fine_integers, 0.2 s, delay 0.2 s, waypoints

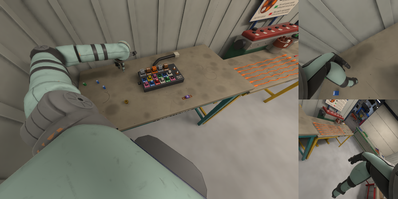R 356 -471 359, 0 0 -100, 91 -42 0, 81, tips 13 -10 103, 18 89 104, 3 90 105. L 412 533 96, 0 0 -100, -11 -99 0, 21, tips 12 -16 105, 13 -63 106, 5 -36 62. Base. Camera 78 42 556, 43 33 -84, 57 -82 -3
35582,-47146,35856,26491,16883,24,8060,1262,-1035,10330,1783,8899,10428,339,8963,10528,41181,53253,9638,-31361,1733,-14,2056,1237,-1633,10471,1273,-6256,10554,522,-3643,6205,0,0,0

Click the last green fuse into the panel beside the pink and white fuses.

35598,-47168,35845,26461,16860,85,8060,1258,-1031,10331,1784,8896,10429,337,8960,10529,37510,56732,8866,-31439,231,60,2359,1219,-1415,10496,1253,-6439,10565,517,-3675,6135,-4,23,-6
